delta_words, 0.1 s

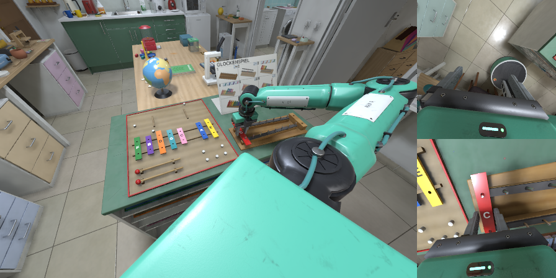R 168 528 520, 0 100 2, 95 -1 30, 34. L -590 261 -132, 0 100 0, 69 0 72, 110. Base. Head -46 48. Camera 579, 0 75 67, 100 0 0

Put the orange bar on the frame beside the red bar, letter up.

R right 1 up 2 open 8 L right 0 tipaway 0 B500500500
